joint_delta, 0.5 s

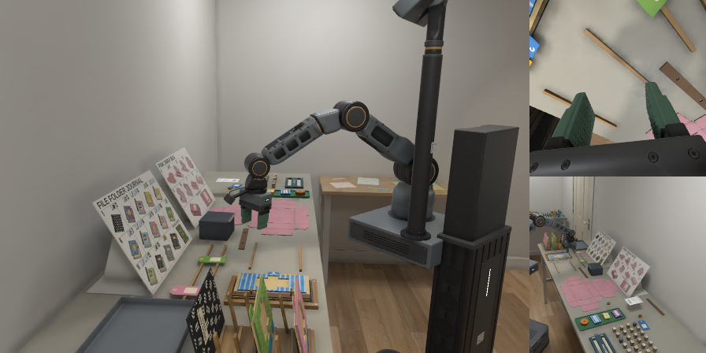R joints -64 47 75 -4 56 -33, 310 505 137, 6 0 -100, 98 16 6, 60. Torso joints 576. Base. Camera -707 1279 581, 76 -61 -22, -62 -78 1

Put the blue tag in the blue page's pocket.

R502499502502499497500 B620485355
